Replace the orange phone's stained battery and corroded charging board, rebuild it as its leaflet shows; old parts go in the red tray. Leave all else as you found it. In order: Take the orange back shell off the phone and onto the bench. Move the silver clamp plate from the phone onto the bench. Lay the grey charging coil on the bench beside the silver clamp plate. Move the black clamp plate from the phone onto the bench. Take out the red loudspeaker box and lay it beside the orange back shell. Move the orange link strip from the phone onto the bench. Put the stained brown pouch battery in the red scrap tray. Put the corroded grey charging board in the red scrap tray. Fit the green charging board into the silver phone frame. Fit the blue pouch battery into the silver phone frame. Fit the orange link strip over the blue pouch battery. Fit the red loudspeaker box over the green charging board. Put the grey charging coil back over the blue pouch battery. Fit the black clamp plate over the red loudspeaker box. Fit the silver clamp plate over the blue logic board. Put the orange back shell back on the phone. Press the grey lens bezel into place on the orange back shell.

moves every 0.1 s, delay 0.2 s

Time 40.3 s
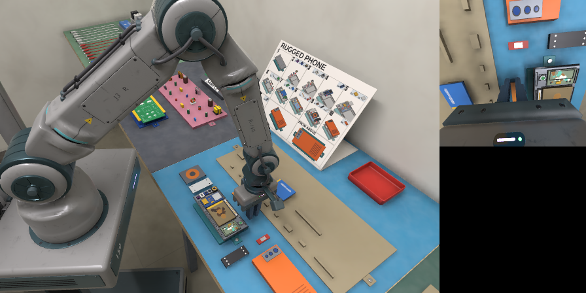C543 R526678376499600501416500446011e492540366

R500503500
R500503500
hold
hold
R500502500
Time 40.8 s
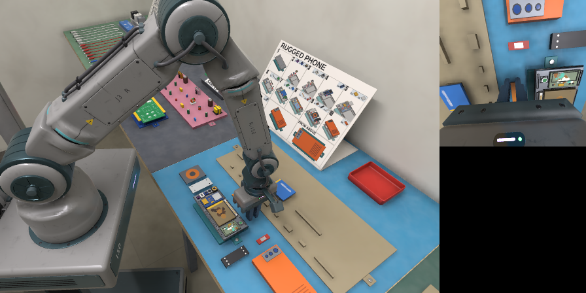C543 R526679376499600501416500446011e493540366

R500501500500500500514
R500501500500500500506
hold
hold
R500499500500499500500
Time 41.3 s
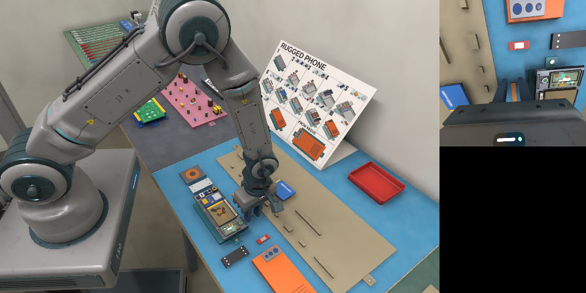C543 R526679376499600501416500446017e493540366

R500493500500496500500
R500486500500493500500
R499482499500487500500
R498483499500482500500
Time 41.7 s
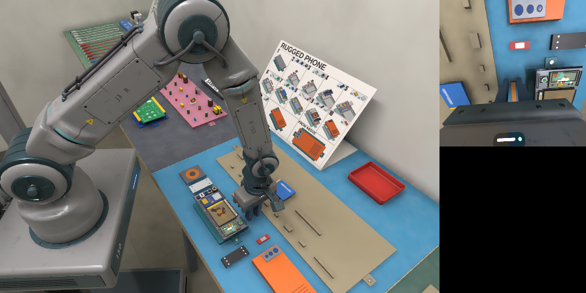C543 R526678376500600501417500444017e492540365

R497484499500480500500
R496486499500480500500
R495487499500479500500
R494488499500479500540
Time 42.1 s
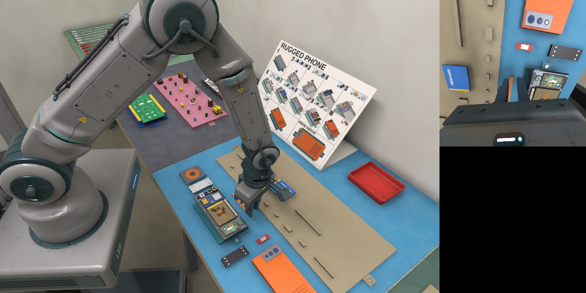C543 R525671376500600500433500425017e488535362

R492489498500480500540
R491491498500480500538
R490492497500480500500
R488494497500479500500
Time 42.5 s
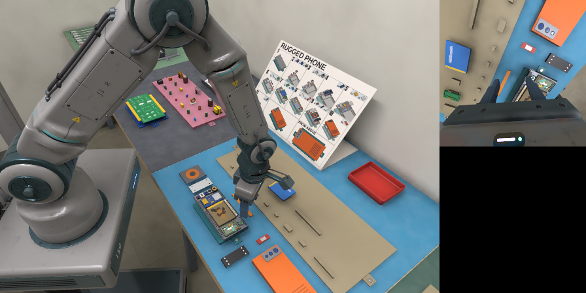C543 R522666375500600500458500409070e485531359

R487494497500480500500
R486496497500480500500
R485497497500480500500
R483499496500480501500
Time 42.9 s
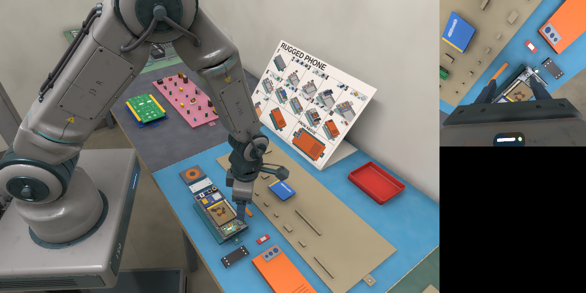C543 R517664374500600500486500401072e482527356

R480500496500480501500
R479500495500480500500
R479501495501480500500
R481502496501480500500
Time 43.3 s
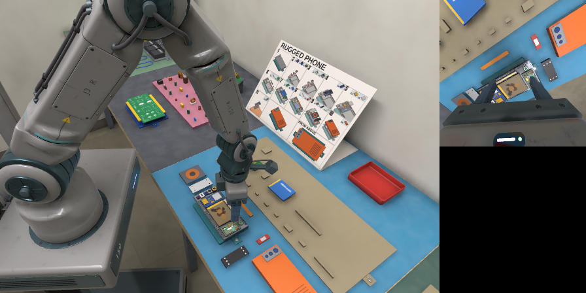C543 R509663372500600500518500402072e479525353

R484504496500480500500
R486505498500480500500
R489507498500484500500
R492508498500489500500
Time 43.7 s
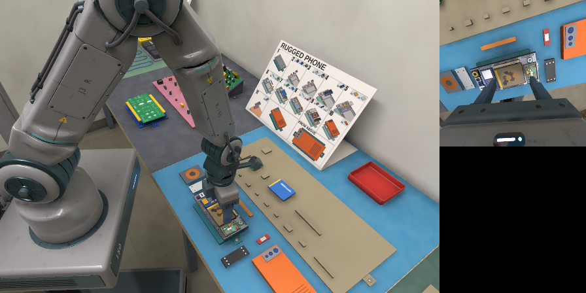C543 R502665371500600500545500411072e478524352

R496506499
R498502500500498500500
R500500500
hold
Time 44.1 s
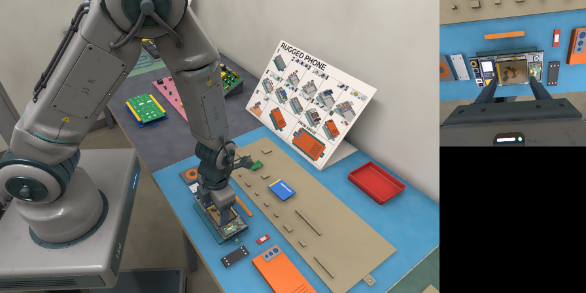C543 R500667370500600500553500415072e479525353

hold
hold
R500504499
R501508499
R501508500
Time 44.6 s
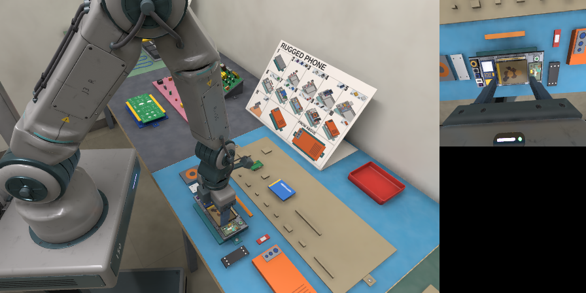C543 R500667370500600500554500416072e479525353

R501505500
R500504500
R500504500
hold
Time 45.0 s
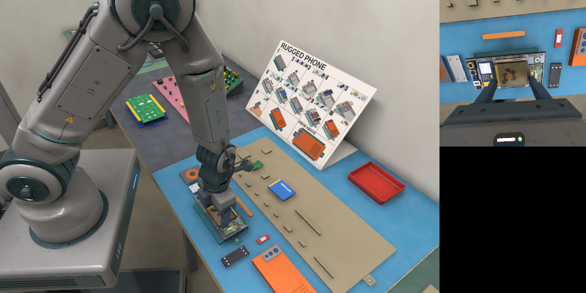C543 R500670370500600500554500416072e481527355

hold
R500501500500500500460
R500501500500500500460
R501501499500501500460
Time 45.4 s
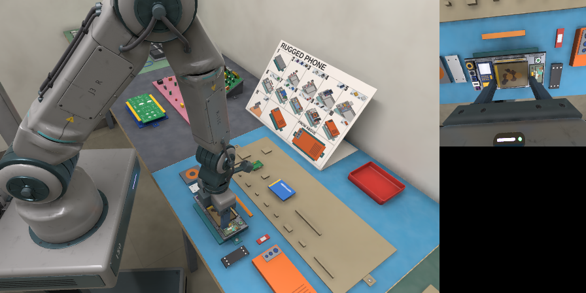C543 R500670370500600500554500416072e482527356

R500501499500500500490
R500500499500500500490
R500498499500500500490
R500494499
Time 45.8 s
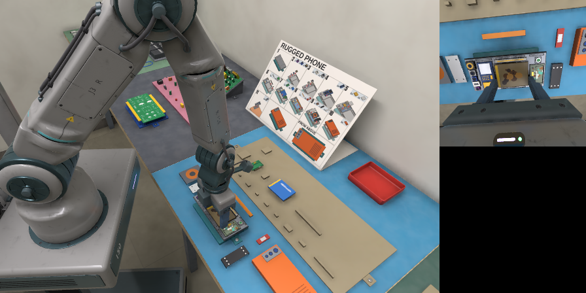C543 R500670370500600500554500416067e482527356

R500491500
R500490500
R500487500e492492485
R501482500e488489482
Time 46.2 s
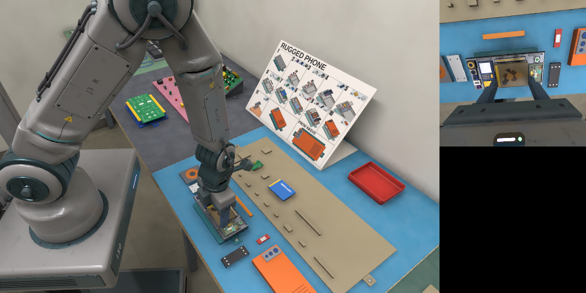C543 R500668370500600500554500416067e480526355

R500479499e485488483
R500480500e484489488
R500487500e490493493
Re496498497
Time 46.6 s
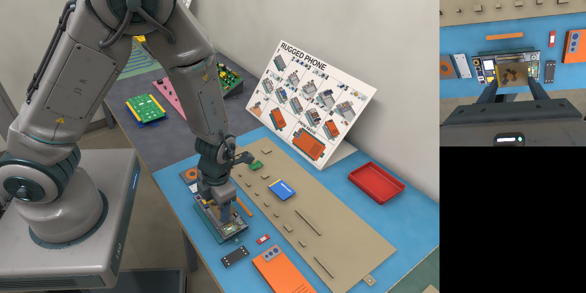C543 R500661370500600500554499416067e474520348

hold
hold
B501500501
B508500501
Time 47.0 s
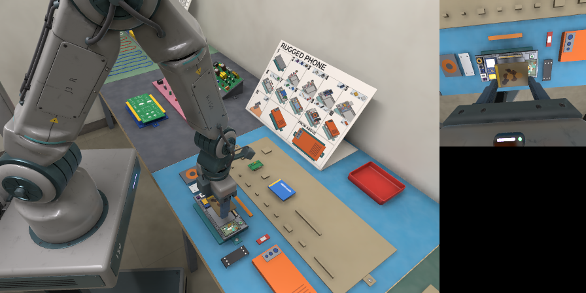C543 R500659370500600500554500416067e473520347

B521500501
B536500503
B549501510
B558502512
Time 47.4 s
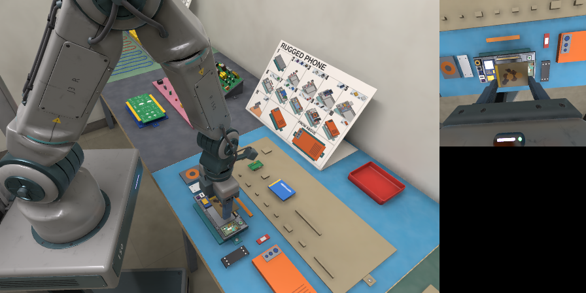C543 R505659368501600500552499415067e480520346

B563502511
B563502508
R500500500 B558502506
B549502506
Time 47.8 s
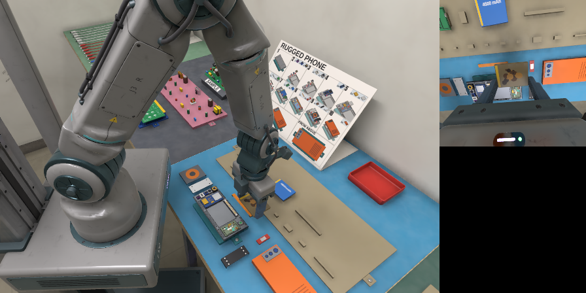C543 R529659370500600500553500415067e504520348

B537502504
B522502502
hold
hold
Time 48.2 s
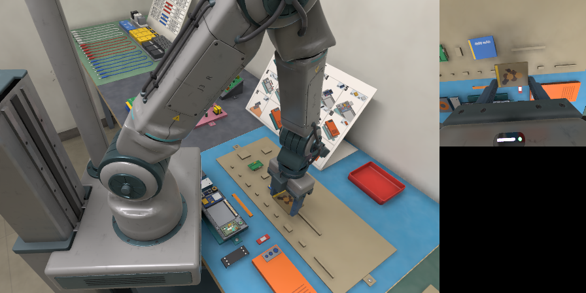C543 R547659372500600500554500416067e521520349

hold
hold
hold
hold
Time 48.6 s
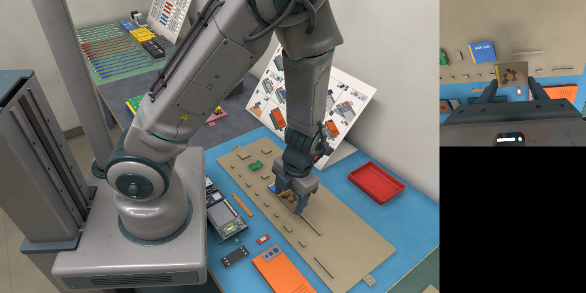C543 R548659372500600500555500416067e521520349

hold
hold
R506494502 B500500500
R514490504
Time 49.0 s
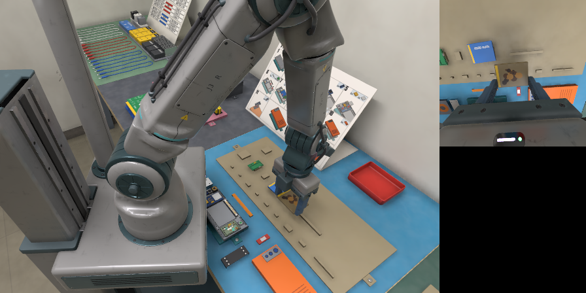C543 R548659372500600500554500416067e521520349

R527489508
R538493511
R546496515500501500500
R549499515
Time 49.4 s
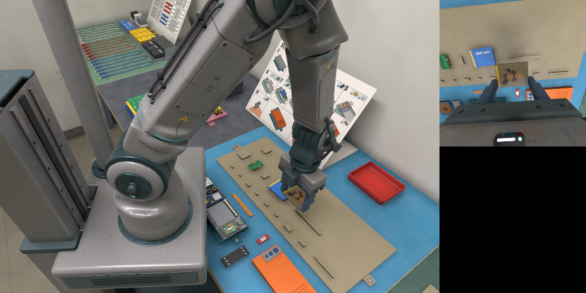C543 R555655374500600500554500416067e522521347

R550500516
R550500516
R550500517
R550500517
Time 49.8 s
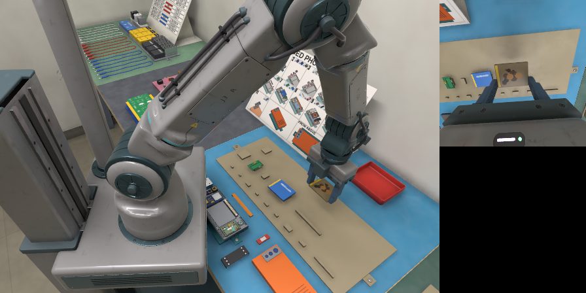C543 R575655380500600499554500416067e532529348

R549500518501501500500
R549500519
R548501521e524532510
R547501522e523534513
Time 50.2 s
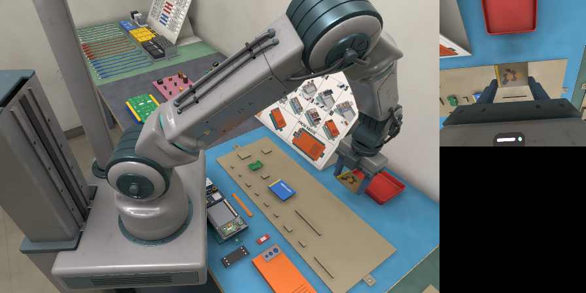C543 R593655387499600500553500415067e540537350

R547501524500501499500e522536517
R545502526
R541509525
R535516521
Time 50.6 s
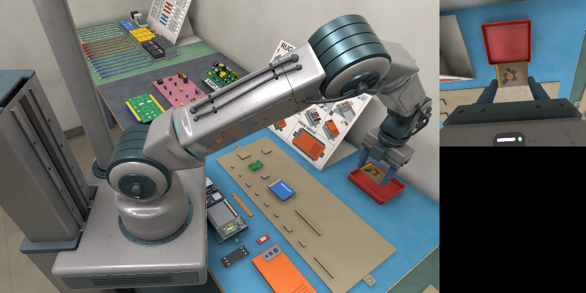C543 R615655397499600500552501415067e551555357

R524520514
R512519507
R504512502
hold
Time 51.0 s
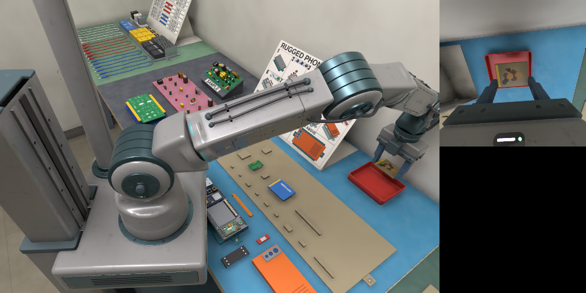C543 R627661405499600500552501415067e557570364

hold
hold
R498508502
R496518504
R495526504
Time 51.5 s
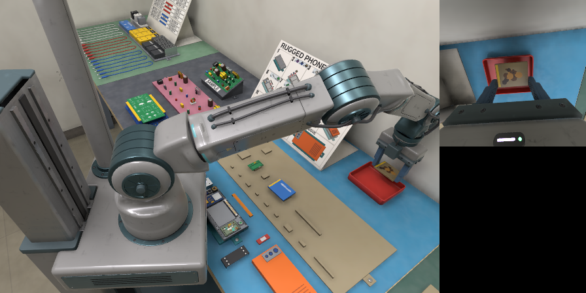C543 R627663405500600500552500415067e557571365

R497526503
R499522501
R500516500
R500511500
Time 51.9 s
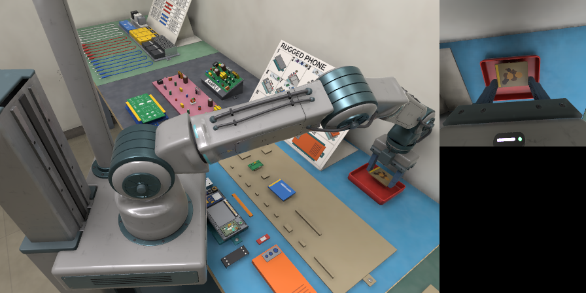C543 R626673406500600500552501415067e558577366

R500506500
R499506500
R499507500
R499506500
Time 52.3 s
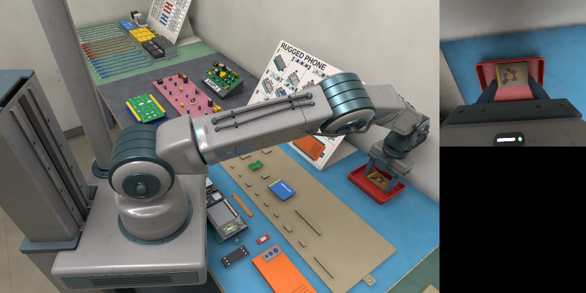C543 R626676406501600500552500415067e558578367

hold
hold
R499503500
R499501500499500501514
R499501500499500501505
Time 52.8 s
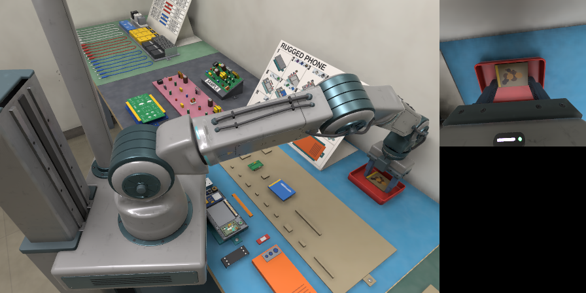C543 R626677406501600501552500415067e559578367

R500498500
R500489499
R500480499500501500500
R499471499500505500500
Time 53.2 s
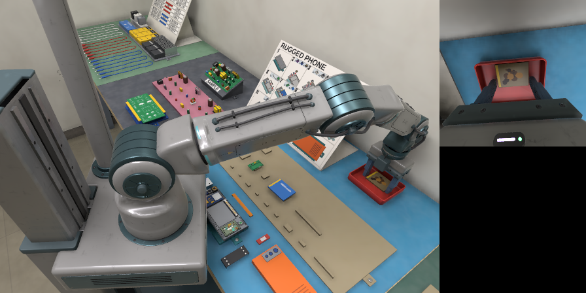C543 R626676406500600500552500415072e558578367

R498466499500509500500
R495466497500514500500
R490470494500518500500
R484476491500520500500e490469489
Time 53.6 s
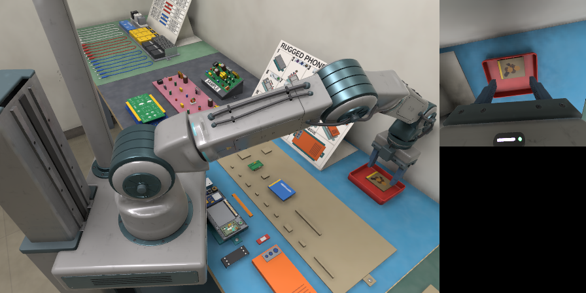C543 R625664406500600500542500409072e556568366

R480481487500520500500e488468487
R474487484500520500500
R470491482500520501500
R468496481500520501500
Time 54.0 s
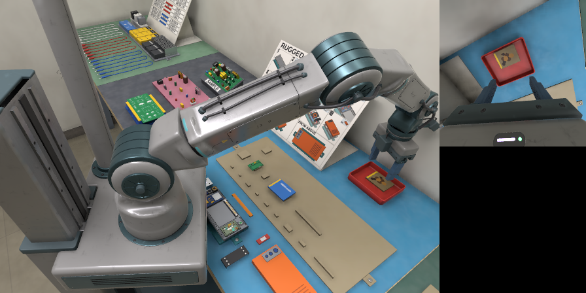C543 R617656401501600500515500401072e551555362

R469498481500519500460
R468500480500519500460
R466499481500520500460
R465500479500520501482
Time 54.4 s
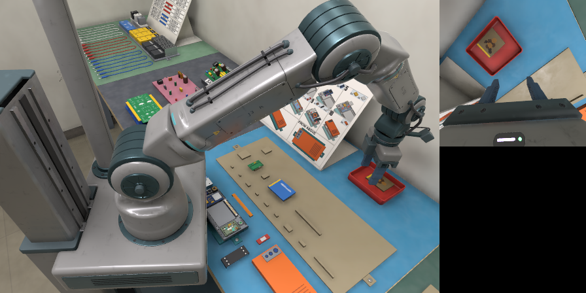C543 R604655393501600500487500401032e543543359

R463499479500520501500
R461500478500520500500
R459499478500520500500
R459499478500519500500
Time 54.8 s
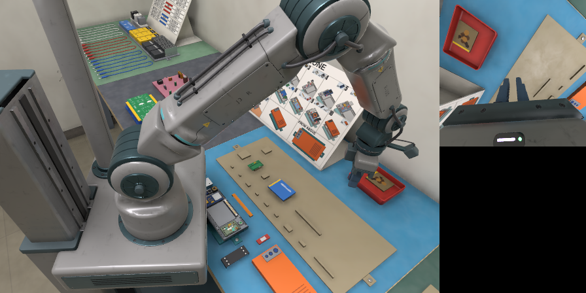C543 R592655386500600500463500407014e538535358

R460499477500519501500
R459500477499519501500
R459501477499518501500
R460503478500518500500
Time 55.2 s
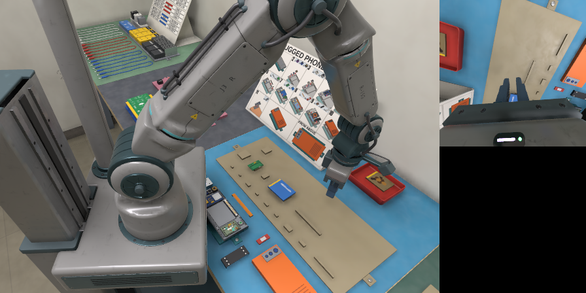C543 R573655375500600500436500423014e526524356

R464505480500519500500
R473508485500517500500
R482510491500512500500
R492507496500507500500
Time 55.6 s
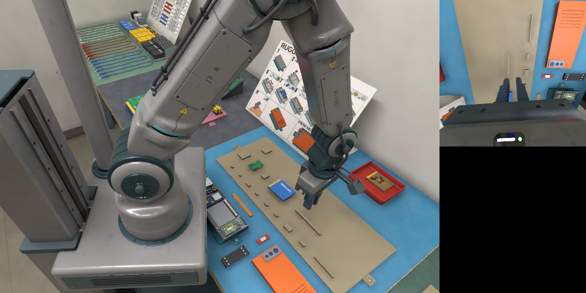C543 R559656368500600500420500440014e521520356

R497503498
hold
hold
B497500500
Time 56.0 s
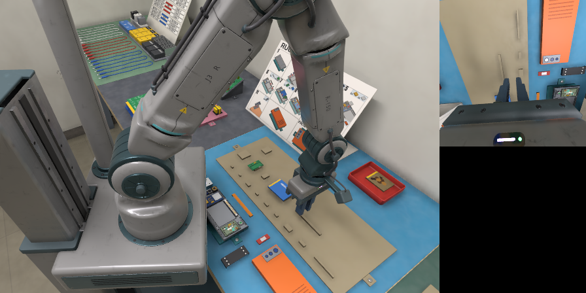C543 R556659366501600500415501447014e521520357

B486500500
B471500500
B456500501
B445500502
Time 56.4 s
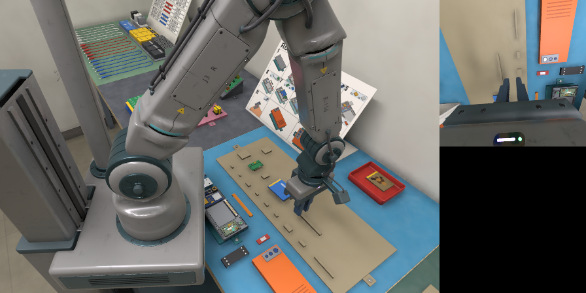C543 R552659366500600500415500447014e516520356

B439500502
B437500501
B439500501
B444500500
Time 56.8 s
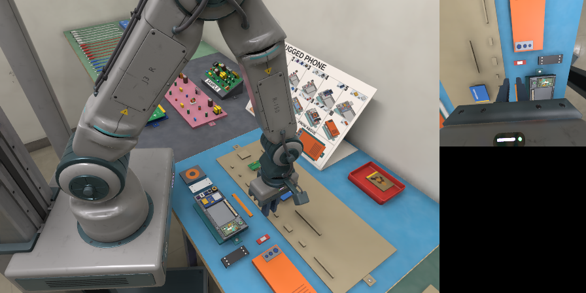C543 R531659365500600500415500447014e499520356

B455500500
B469500500
B485500500
hold
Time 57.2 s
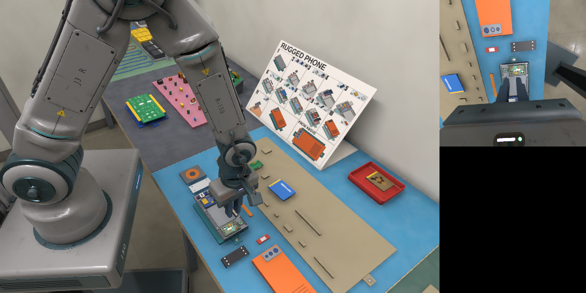C543 R509658365501600500415501447014e476520355

hold
hold
hold
R501506500 B500500500
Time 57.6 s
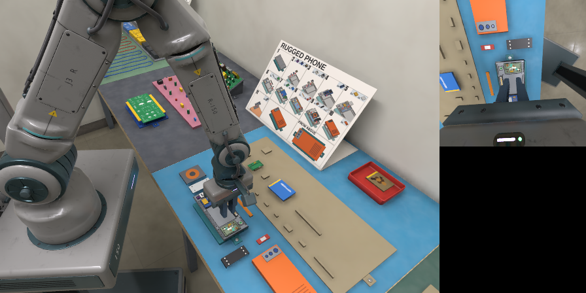C543 R508659365501600500415500447014e472520355

R503514500
R502520499500500501500
R501521499
R500514499
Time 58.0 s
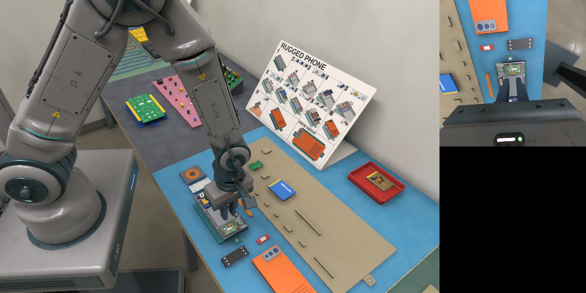C543 R508662365500600500415500447014e474522355

R500506500
hold
hold
R499504500
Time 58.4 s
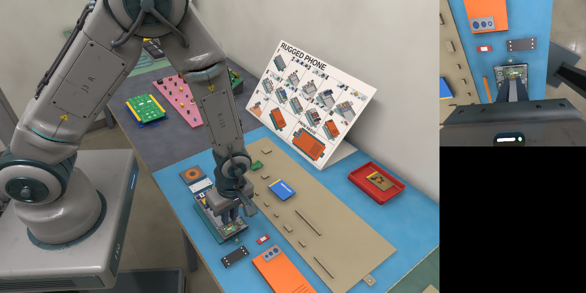C543 R508667364500600500415500447014e479526356

R499509500
R499510500
R501506501
R500502501
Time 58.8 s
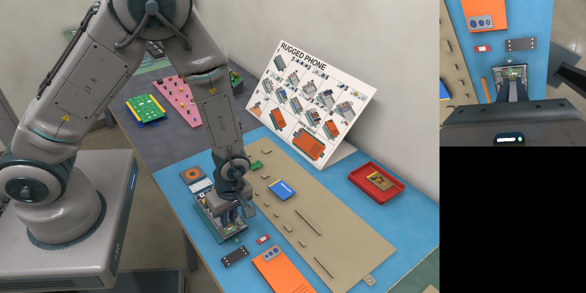C543 R508669364500600500415500447014e481527357

R500501500
hold
R500500500500499500486
hold
R500500500500500500500
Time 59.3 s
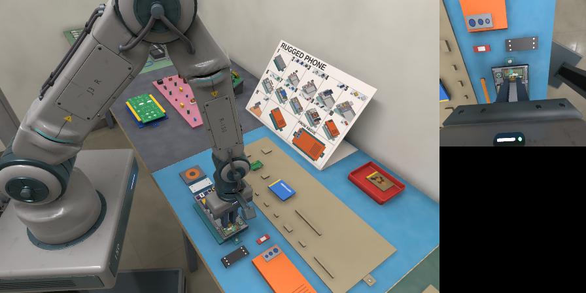C543 R508670365500600500415500447014e482528357

hold
hold
R500497500
R500493500
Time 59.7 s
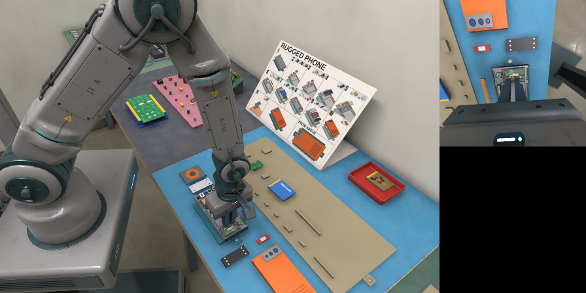C543 R508670365500600500416500446008e482528357

R500491500500498500500
R500491500500496500500
R500493500500490500500
R500495500500484500500
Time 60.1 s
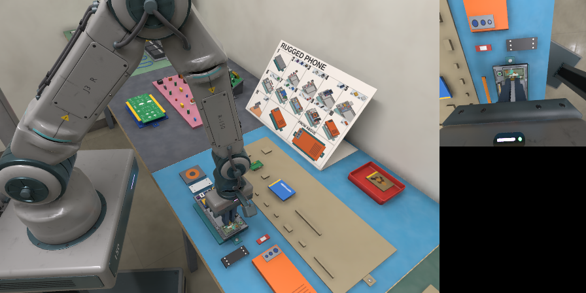C543 R508668365500600500417500445008e480527357

R500496499500481500500
R500496500500481500500
R500496500500480500500
R500497500500480500500
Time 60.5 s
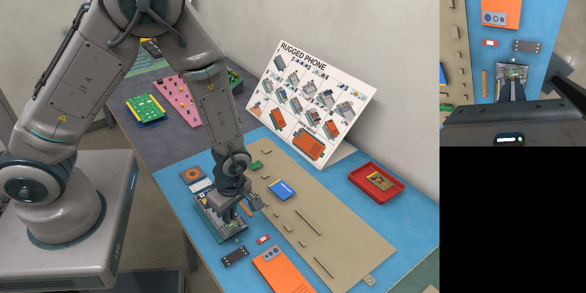C543 R508666365500600500430500428008e479525355

R500497500500480500500
R500496500500481500500
R500496500501481500500
R499496500501480500500
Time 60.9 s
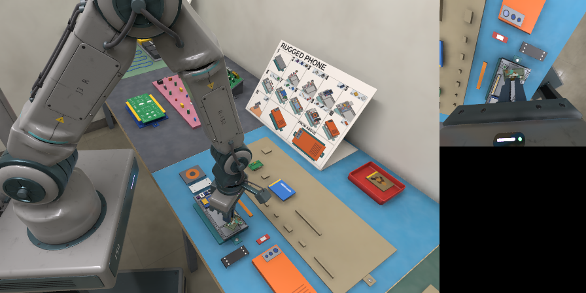C543 R508664365500600500453500412008e478524352

R500497500500480500500
R500496500500480500500
R500496500500481500500
R500496500500481500500
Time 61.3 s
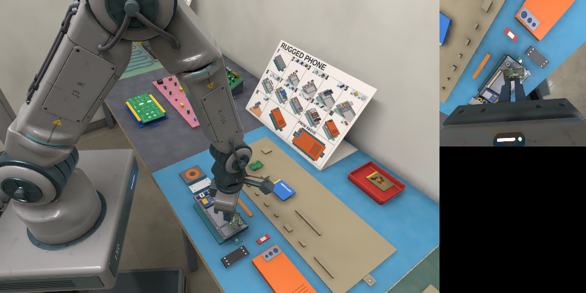C543 R508663365500600500479500402008e477524349

R500496500500480500500
R501496500500480500500
R500496500500480500500
R500497500500481500500e499500488
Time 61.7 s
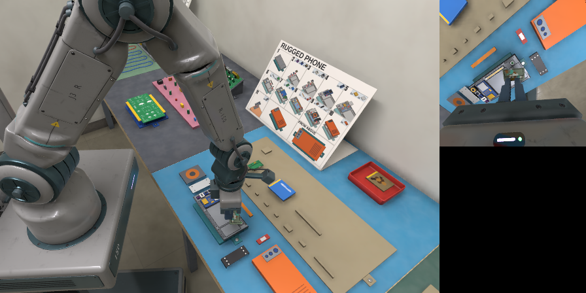C543 R508661365500600500507500400008e476523346

R500497500500481500500
R500496499500480500500
R500496500500480500500
R500496501500482500500
